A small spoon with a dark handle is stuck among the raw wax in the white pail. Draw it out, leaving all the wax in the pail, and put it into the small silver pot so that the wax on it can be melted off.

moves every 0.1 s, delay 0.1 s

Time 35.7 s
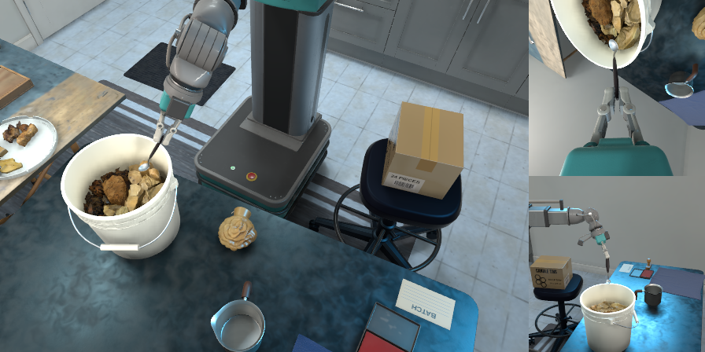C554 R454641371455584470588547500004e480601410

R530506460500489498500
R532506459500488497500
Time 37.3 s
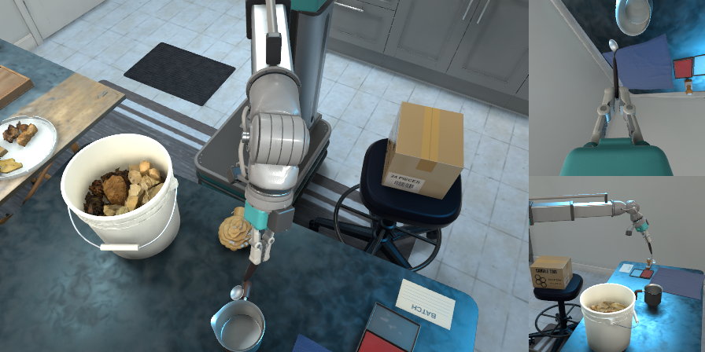C554 R498644313488589455578536551004e504602360

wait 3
R500505500
R500508500e499504500
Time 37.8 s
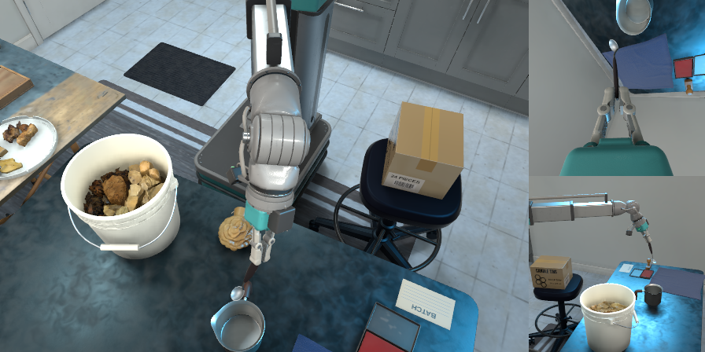C554 R498644313488589455578536551004e504602360

R500513500e499509500
R500518500e499514500
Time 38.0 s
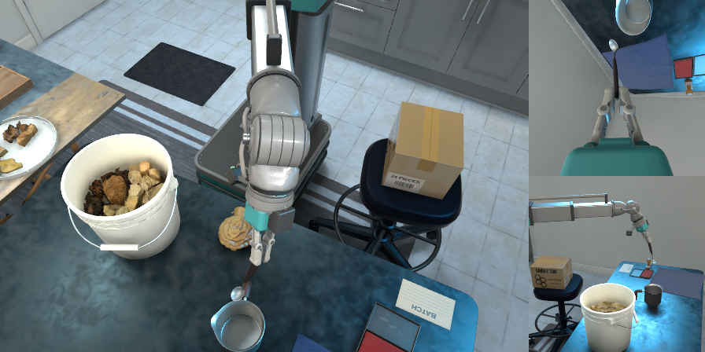C554 R498645313488589455578536551004e504603360

R500523500e500519500
R501527500e499521499
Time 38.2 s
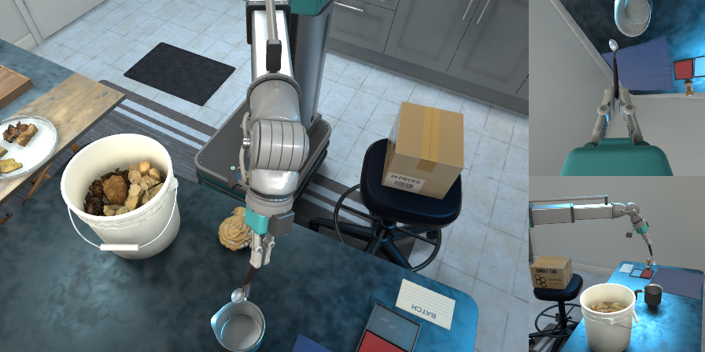C554 R498649313488589455578536551004e504608360

R501531500e499522498
R500532501e499522498
